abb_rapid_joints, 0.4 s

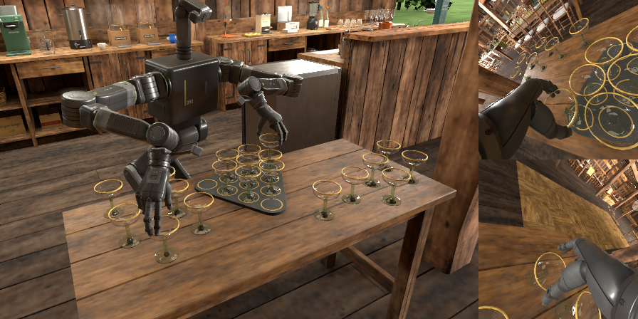R joints 110 74 -112 94 -124 77 -93, 505 -536 870, 0 0 -100, 50 -87 0, 96, tips 15 -12 123, 24 106 124, 6 106 126, -10 40 66, -22 39 59. L joints 83 31 -79 127 46 -107 96, 427 76 882, -1 0 -100, -99 -17 1, 78, tips 15 -2 124, 24 -95 125, 6 -95 125, -10 -42 56, -22 -42 51. Torso joints 219. Base. Camera 1185 -998 1423, -59 68 -43, 76 64 -2
T_ROB_R: MoveAbsJ [110.0,74.0,-111.5,94.4,-124.4,76.6,-93.1], vmax, fine, tool0;
T_ROB_R: g_MoveTo 96.0;
T_ROB_R: Set_thumb [14.8,-12.2,122.7];
T_ROB_R: Set_index [23.8,105.7,124.3];
T_ROB_R: Set_middle [6.2,106.2,125.6];
T_ROB_R: Set_ring [-9.6,40.3,65.6];
T_ROB_R: Set_little [-21.6,39.3,59.5];
T_ROB_L: MoveAbsJ [82.9,30.9,-79.3,127.5,45.6,-106.6,95.7], vmax, fine, tool0;
T_ROB_L: g_MoveTo 78.4;
T_ROB_L: Set_thumb [14.8,-1.7,124.3];
T_ROB_L: Set_index [23.5,-95.1,125.1];
T_ROB_L: Set_middle [5.9,-95.0,125.2];
T_ROB_L: Set_ring [-10.4,-42.2,55.9];
T_ROB_L: Set_little [-21.9,-41.7,51.0];
Set_torso [218.6];
Set_base [0.0,0.0,0.0];

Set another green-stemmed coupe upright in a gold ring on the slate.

T_ROB_R: MoveAbsJ [108.7,73.8,-112.1,94.4,-125.1,75.3,-91.7], vmax, fine, tool0;
T_ROB_R: Set_thumb [15.0,-12.8,122.8];
T_ROB_R: Set_index [23.7,106.3,124.0];
T_ROB_R: Set_middle [6.1,105.8,125.5];
T_ROB_R: Set_ring [-9.7,39.9,65.1];
T_ROB_R: Set_little [-21.4,39.4,59.5];
T_ROB_L: MoveAbsJ [84.1,31.3,-83.7,128.0,44.4,-104.6,98.8], vmax, fine, tool0;
T_ROB_L: g_MoveTo 63.0;
T_ROB_L: Set_thumb [16.5,-33.9,122.3];
T_ROB_L: Set_index [22.1,-74.8,126.0];
T_ROB_L: Set_middle [5.6,-80.0,124.2];
T_ROB_L: Set_ring [-10.6,-42.1,55.9];
T_ROB_L: Set_little [-21.4,-41.5,51.4];
